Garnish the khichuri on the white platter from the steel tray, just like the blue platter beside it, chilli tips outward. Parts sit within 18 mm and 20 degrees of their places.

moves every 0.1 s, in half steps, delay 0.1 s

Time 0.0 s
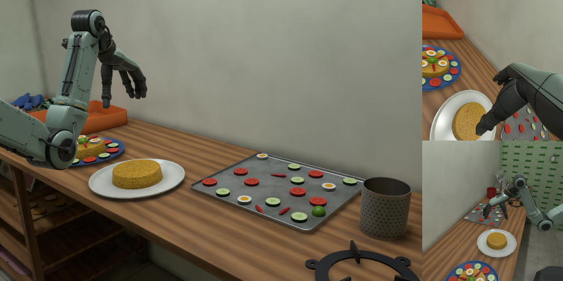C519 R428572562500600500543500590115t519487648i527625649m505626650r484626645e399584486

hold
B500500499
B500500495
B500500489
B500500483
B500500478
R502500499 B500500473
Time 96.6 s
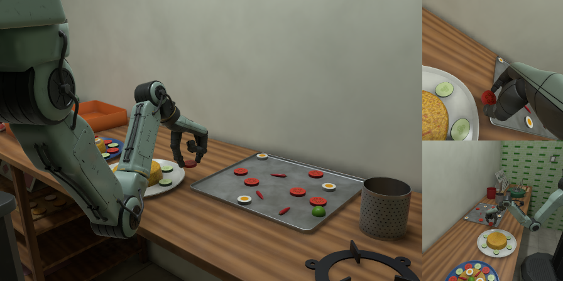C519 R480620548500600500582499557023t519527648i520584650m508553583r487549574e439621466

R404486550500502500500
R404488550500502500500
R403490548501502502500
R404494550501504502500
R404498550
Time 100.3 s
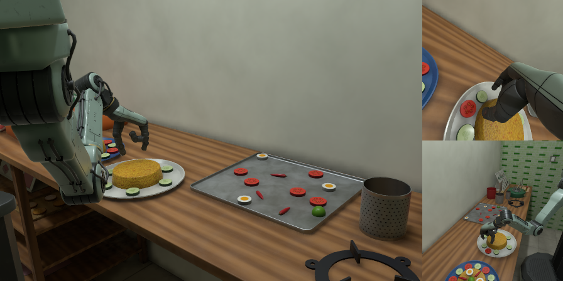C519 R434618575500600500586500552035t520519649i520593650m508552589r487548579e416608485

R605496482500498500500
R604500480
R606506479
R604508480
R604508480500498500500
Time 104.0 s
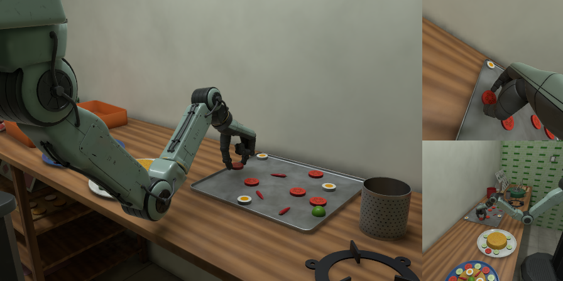C519 R515626558500600501580500561022t519528648i520585650m508552583r487550573e457612471

R410474495500476500500
R401476495498476501500
R398480494498478501500
R396482495498478501500
R396484495498476501500
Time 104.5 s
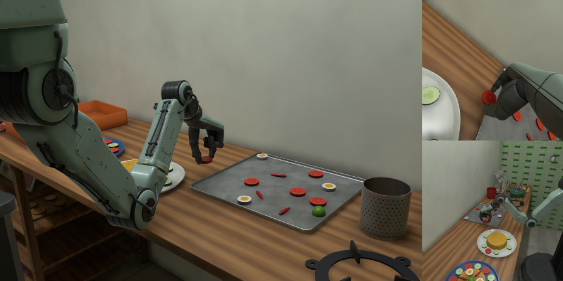C519 R491620557501600501566499575022t519528648i520585650m508552583r487550573e448617469

R396486495499476503500
R396486495499476503500
R396486495498476501500
R395488493498478501500
R395490493499478503500
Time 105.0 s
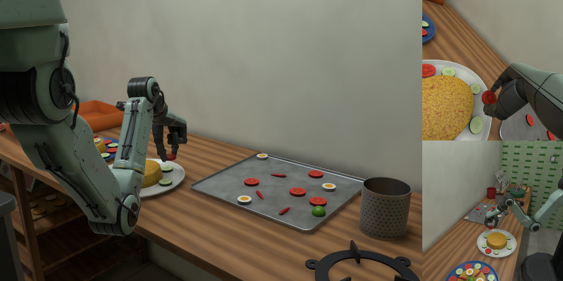C519 R460616555501600500546499589022t519528648i520585650m508552583r487550573e438620468

R396492495499476503500
R396496495498476501500
R395498493500476500500
R395504493501476502500
R401510495499478503500
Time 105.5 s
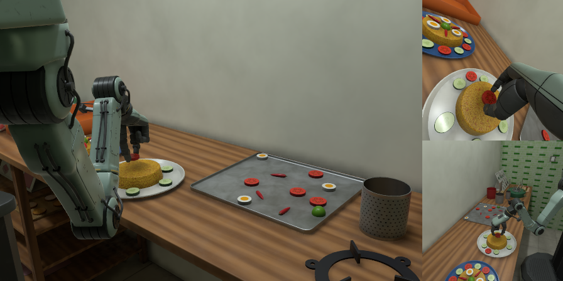C519 R431615553501600500525499597021t520528648i520585650m508552583r487550573e427622466

R408516496499478503500
R423528495501476502500
R439538495500478500500
R461544498498482501500
R481546498499486503500t502503500i500497500
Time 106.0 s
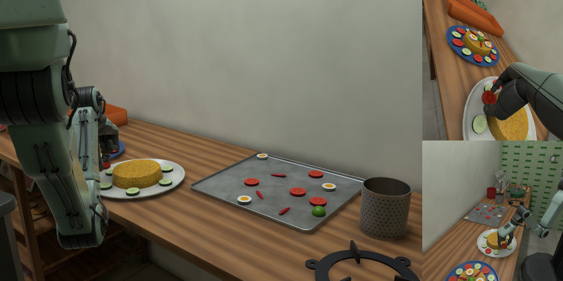C519 R410622552501600500505500600021t520528648i520585650m508552583r487550573e420624461

R494542501501492502500
R500532500
R500522500t500504499i500496499
R500514500
hold
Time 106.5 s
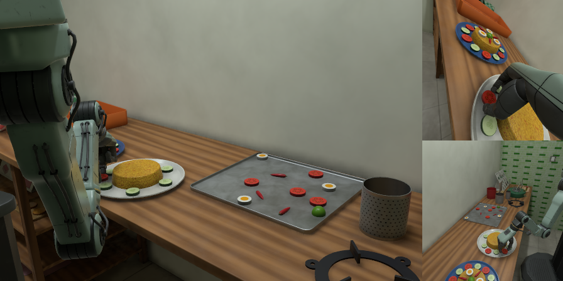C519 R408631552500600500500500600021t521528649i520584650m508552583r487550573e420627455

hold
hold
Rt500502500i500498500
R500496500t500499500i500501500
R500490500
R502486499t500499500i500501500
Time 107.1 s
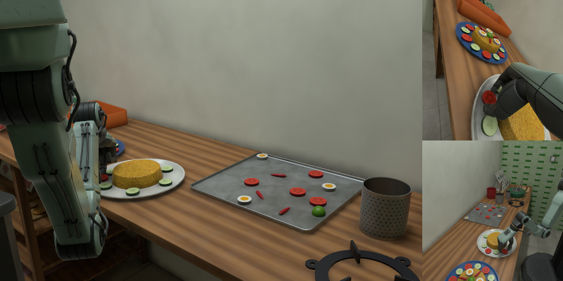C519 R408631552500600500500500600022t520528649i520585650m508552583r487550573e420627455

R502490499t500499500i500501500
R500496500t500499500i500501500
Rt500498500i500502500
hold
Rm500500502r500500502
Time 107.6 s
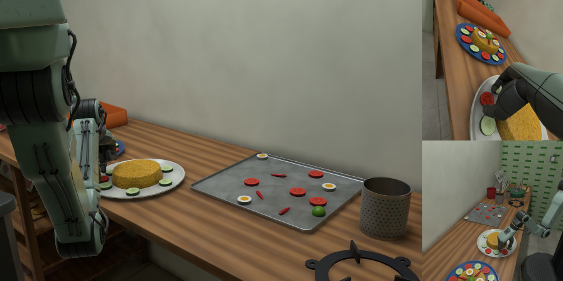C519 R408629552500600500500500600025t520526649i520587650m508552583r487550573e420627456

Rt500498500i500501500m500500504r500499504
R500492500t499495500i500504500m500500505r500499505
R500484500t499494500i500505500m500500504r500499504
R506470499500496500500m500500503
R519458497501492497500
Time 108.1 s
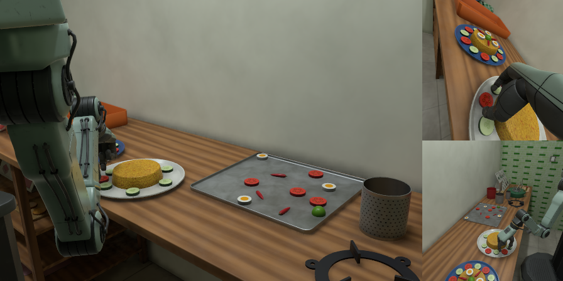C519 R408627552500600500499500600033t520520649i520592650m508552588r487548579e420626457

R545458495500490496500i500501500r500500501
R571466493499488494500
R588476491499486494500
R597486488499486494500
R602494488502486495500
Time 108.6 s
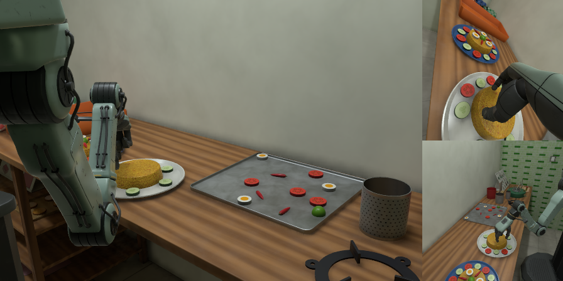C519 R425618550505600501488500599035t519519649i520593650m508552589r487548580e426624463

R602498488502486495500
R602500488501486493500
R602502488501486493500
R601506486501488493500
R601508486502488495500
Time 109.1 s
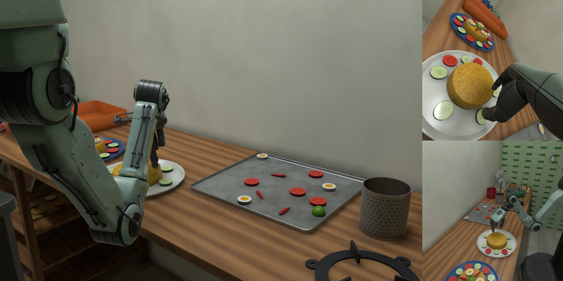C519 R454617547510599503474500597035t519519649i520593650m508552589r487548580e440623462

R600508489502486495500
R600508489501486493500
R601508486501486493500
R601508486502486495500
R602508488503486494500
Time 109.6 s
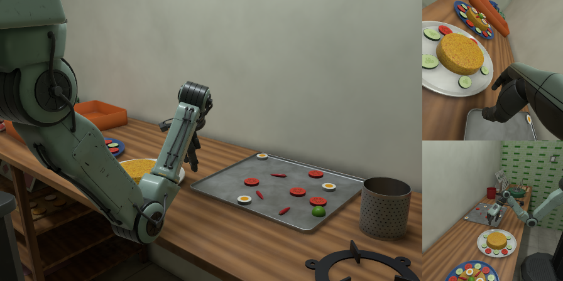C519 R482620543515599506461500592035t519519649i520593650m508552589r487548580e454620460

R601510486503488494500
R601512486502488495500
R599512487502486495500
R596512489503486494500
R588514488503486494500
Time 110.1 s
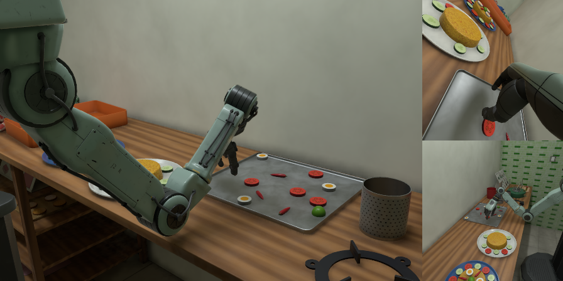C519 R510623540518598511449500586035t519519649i520593650m508552589r487548580e468615460

R571514490503486494500
R554514492503488494500
R531516495503490494500
R512516496502492495500
R502508499501496497500
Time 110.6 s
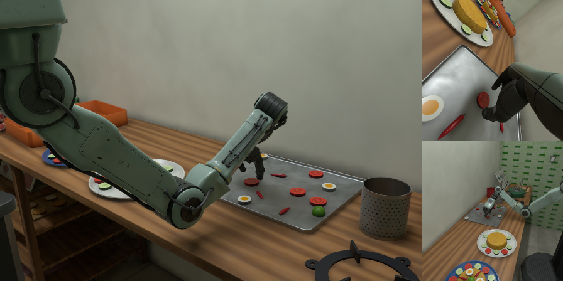C519 R526627538521596517439500579035t519519649i520593650m508552589r487548580e477610459

R500502500
hold
hold
R500514500t500504500i500497500
R498528501t500505500i500495500
R497526499t500505500i500495500
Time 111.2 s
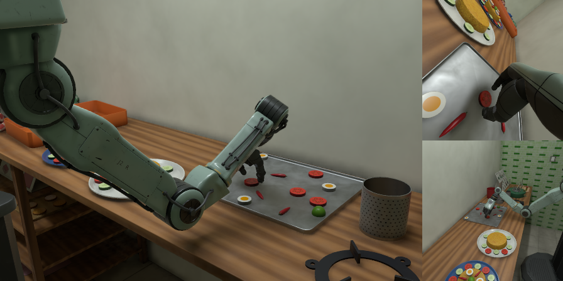C519 R526630538522596517438500579033t519520649i520592650m508552589r487548580e477610458

R499512498t500504500i500495500
Rt500504500i500495500
R500502500i500495500
Rt500504500i500495500
Rt500501500i500498500
Rt500503499i500497499m500500498r500500498
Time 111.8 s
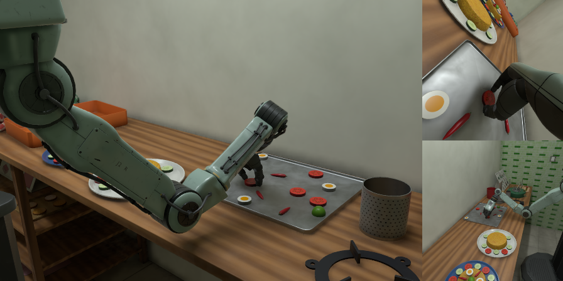C519 R526632538522596517438500579024t519525649i520585650m508552589r487548580e476611457

Rm500500497r500500496
Rt501505499i501495499m500500496
R500494500m500500496r500500497
R496486500502500499500r500501497
R479478498503498496500
R459476494503494496500
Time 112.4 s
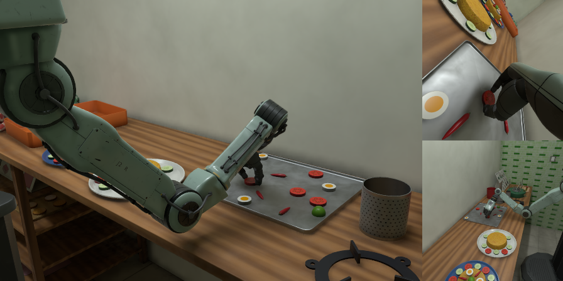C519 R525631538522596518438500579023t520526648i520584650m508552584r487549575e476612457

R436476493503492496500
R419476492504490495500
R407480490505488497500
R400482489504488498500
R398484490504488498500
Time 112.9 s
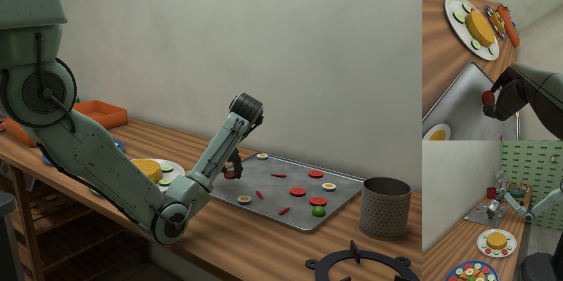C519 R507624536524594524432499574022t520526648i520584650m508552583r487549573e466618455

R398484490504488498500
R397484488504488498500
R397486488504488498500
R398488490504488498500
R396488491503488501500
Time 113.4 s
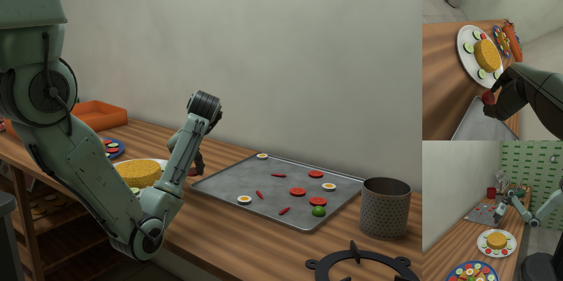C519 R482620533525592529425499567022t520527648i520584650m508552583r487549573e453625451

R396490491501488502500
R398492490500488500500
R398494490502488499500
R398498490503488501500
R402504490501490502500
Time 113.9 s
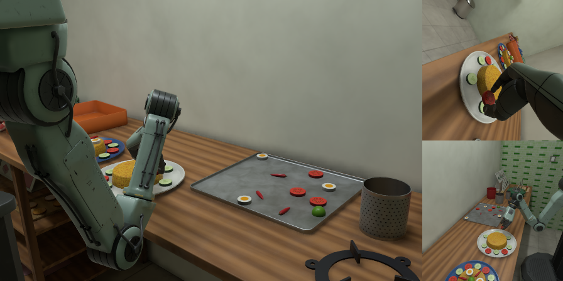C519 R450617530523591534418499557022t520527648i520583650m508552583r487549573e441629448

R408510491498490501500
R419518492500488500500
R434526494500488500500
R455534496500490500500
R474542498500492500500
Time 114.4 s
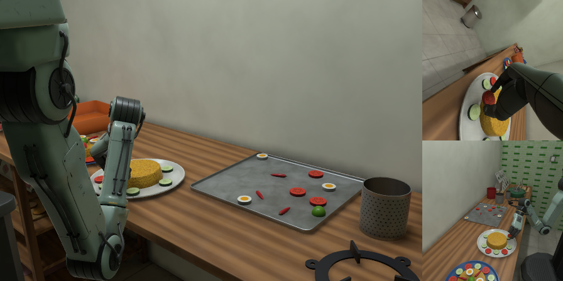C519 R426621528520591536413500549022t520527648i520583650m508552583r487549573e431632442

R488540499
R497532499498498501500
R501522497
R500512500
R500506500
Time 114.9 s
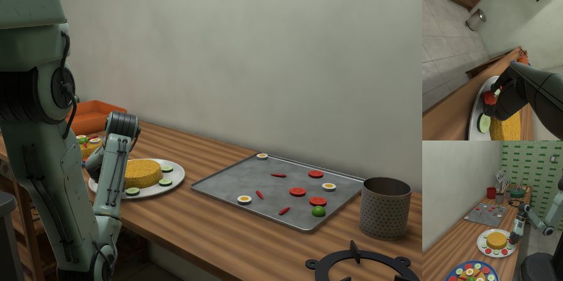C519 R423630527519591536411500545022t520527648i520583650m508552583r487549573e429634435

hold
hold
hold
R500498500t500502500i500498500m500500499
R500496500t500499500i500500501m500500501
R500490500i500501500m500500501
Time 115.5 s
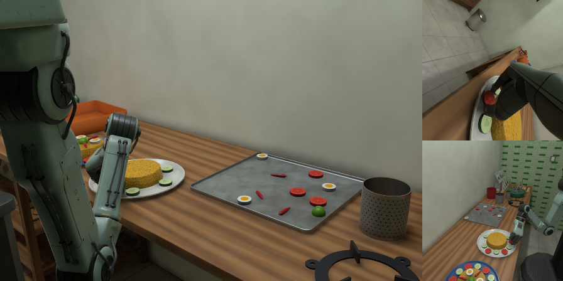C519 R423631527519591536411500545022t520527648i520584650m508552583r487549573e429634434

R500486500t500499500m500500501
R500490500t500499500i500501499
Rt500499500i500502500m500500499
Rt500499500
Ri500502500m500500501r500500501
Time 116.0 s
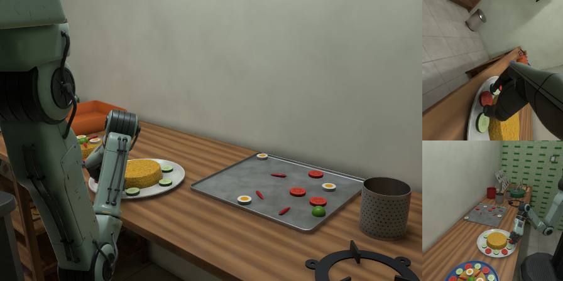C519 R423629527519591536411500545025t519525648i520586650m508552584r487549573e429633436

R500498500t500499500i500502500m500500504r500499504
R500492500503500501500t500495500i499506500m500500505r500499505
R502484499503502501500t500494500i499506500
R513472500501506502500m499500502r500500502
R529464499499510503500i500502500r500500501
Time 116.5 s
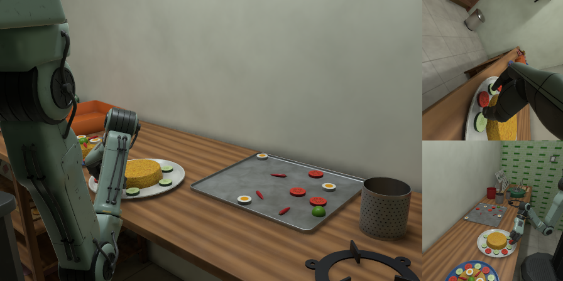C519 R423627527519591537411499546031t519521648i519591650m508552588r487548578e429633436

R555468498497516504500m500500501r500500501
R580474497496520505500
R594482494496522505500
R603488494496524505500
R605492495496524505500
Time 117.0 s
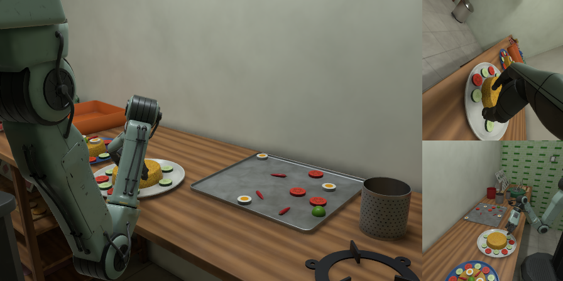C519 R443619526520593531421497561035t519519648i519593650m508552589r487548579e436631443

R605494495496522505500
R605496495495522507500
R605498495494522505500
R605500495496522505500
R605500495496522505500
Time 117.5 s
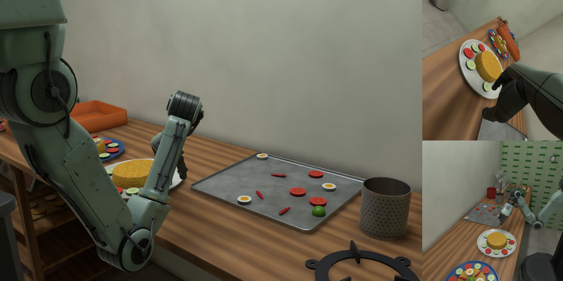C519 R472618524520595523435495576035t519519648i519593650m508552589r487548579e448628446

R605500495495522507500
R605502495493522508500
R605504495493522508500
R606504497493524508500
R608504496494524510500
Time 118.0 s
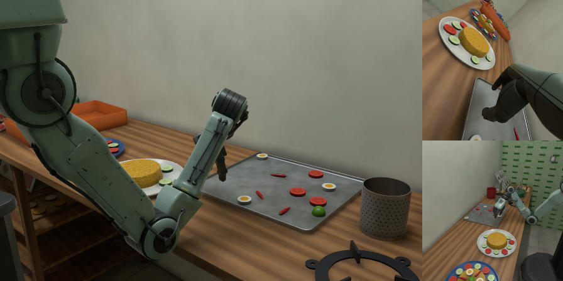C519 R501619522515598513453495588035t519519648i519593650m508552589r487548579e463622449

R608504496494522510500
R607504494494522510500
R607506494493522513500
R606508497495522512500
R606510497495522512500
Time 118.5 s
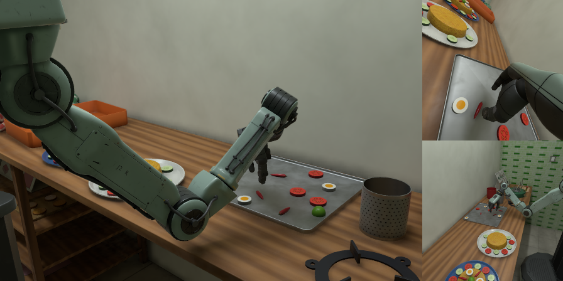C519 R531620520504600505474496596035t519519648i519593650m508552589r487548579e479612451

R604512496495522512500
R597514495496524513500
R580520497497524513500
R558524499497522511500
R531522500497518508500
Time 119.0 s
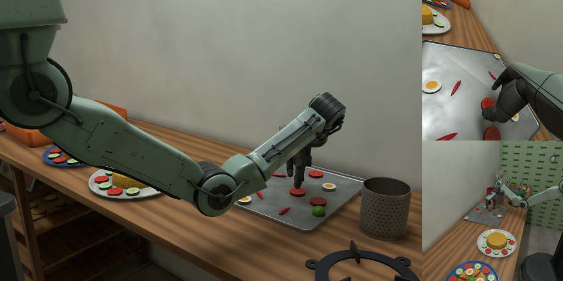C519 R556625519490600501495499600035t519519648i519593650m508552589r487548579e495598451

R510518502498514505500
R499514503499508503500
hold
hold
hold
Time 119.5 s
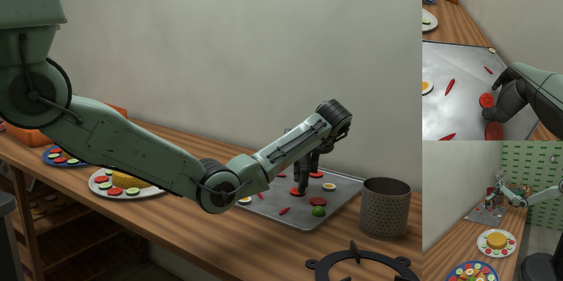C519 R558628519486599500504500600035t519519648i519593650m508552589r487548579e497597451

R498514501t500503500i500497500
R498526501t500505500i500495500
R498524501
R500512500t500504500i500495500
R500504500t500503500i500495500
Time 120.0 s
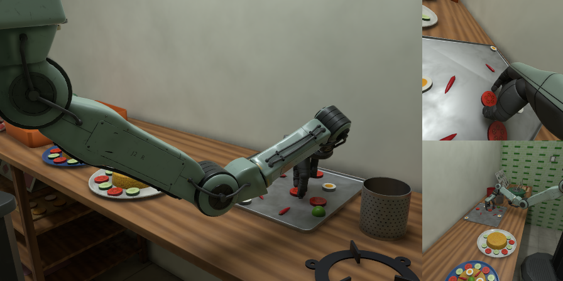C519 R558632519486599500504500600028t519523648i519589650m508552589r487548579e496598451

Rt500503500
Rt500503500i500495500
Rt500501500i500498500
Rt500503499i500497499m500500498r500500498
Rm500500496r500500497
Rt500505499i500496499r500500496
R500494500t500504500m500500496r500500497
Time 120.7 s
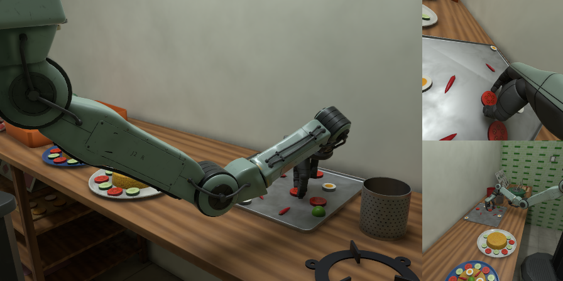C519 R558632519486599500504500600024t519525648i520585650m508552588r487548578e496598451

R497484499r500501497
R485474501500506500500m500501498
R466470504501512502500
R445474506502518504500
R427478506500522504500
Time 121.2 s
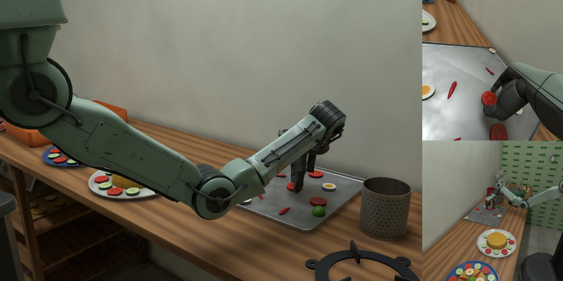C519 R555628519486599502508500600024t519526649i520584650m508553583r487549574e493601451

R412484507500524504500
R402488510500524504500
R397492510500526504500
R397494510500526504500
R397496510501524506500
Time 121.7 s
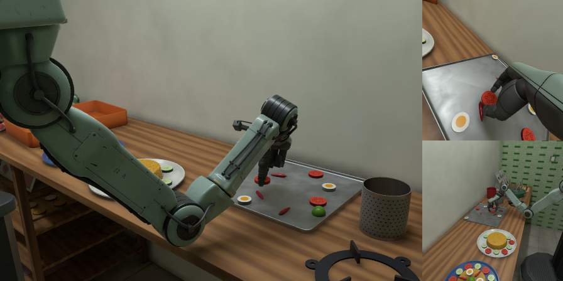C519 R530623522484599506531499595023t519526649i520584650m508553583r487549574e475616449

R397498510501524506500
R397498510500524504500
R397498510502524504500
R396500508502524504500
R396502508500524504500
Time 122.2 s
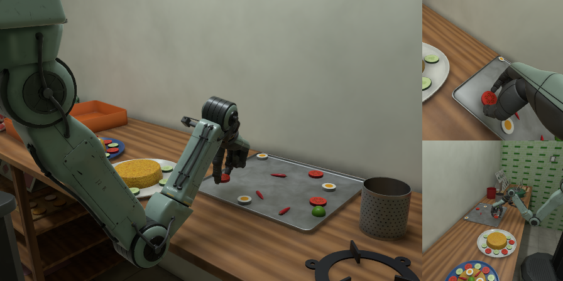C519 R502622525483598512554499584023t520526649i520584650m508553583r487549574e455626445

R399502509500524504500
R399504509502524504500
R401506508503524505500
R407506507503524505500
R416508507504526503500
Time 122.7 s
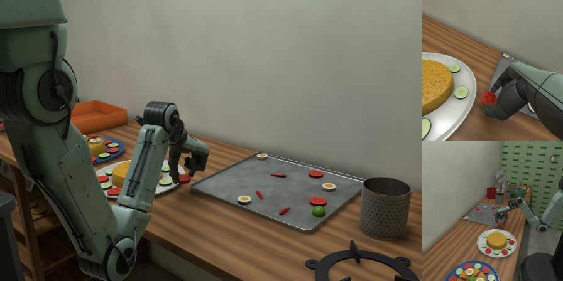C519 R474623527483597518572500569023t519526649i520584650m508553583r487549574e438632441

R427510506504524503500
R437514505502520504500
R451518505501514502500
R468524503501508502500
R483526502
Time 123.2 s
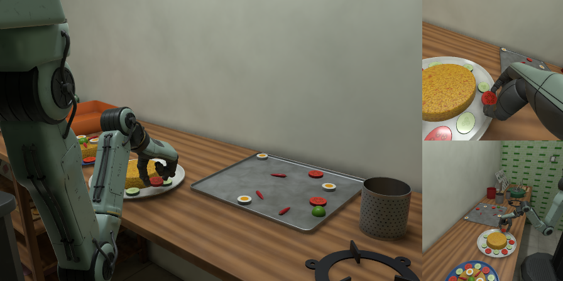C519 R454626529486596524585499552023t519526649i520584650m508553583r487549574e428633436

R494520501
R498514501498498501500
hold
hold
hold
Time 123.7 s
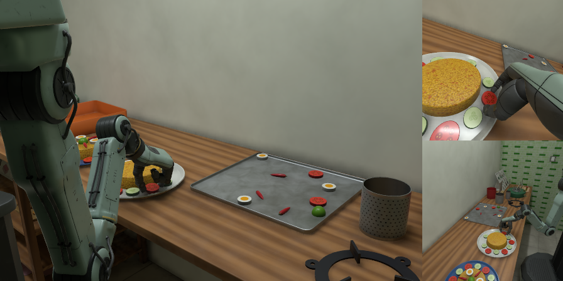C519 R452631529486596523586500552023t519526649i520584650m508553583r487549574e427634433

R500498500t500502500i500498500
R500496500t500501500i500499500
R500490500t500499500i500501500
R500486500
Rt500498500i500501500
R500498500i500502500
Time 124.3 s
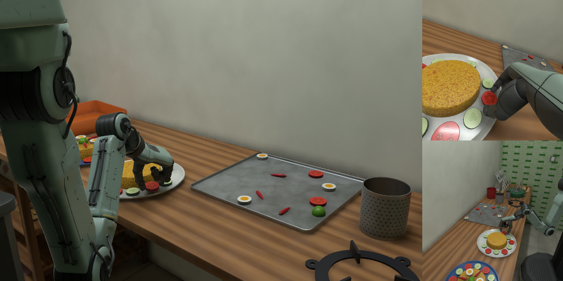C519 R452629529486596524586500552024t519525649i520585650m508553583r487549574e428634434

hold
Ri500502500m500500502r500499502
R500498500t500499500i500502500m500500504r500499504
R502492499t500496500i500505500m500499505r500499505
R505484497t500495500i500506500m499500504
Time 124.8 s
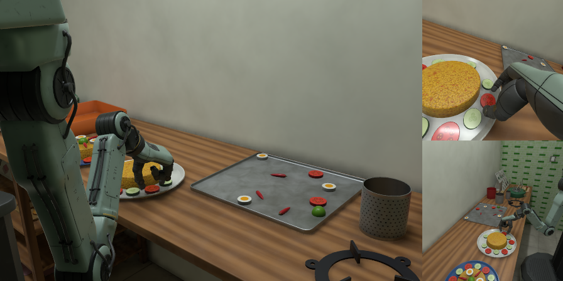C519 R452628529486596523586500552027t519524649i520588650m508553586r487548576e428634435

R524482494499500498500r500500502
R547482491t500497500
R571486486496500497500m500500501r500500501
R587488480494500497500
R597492479494498497500
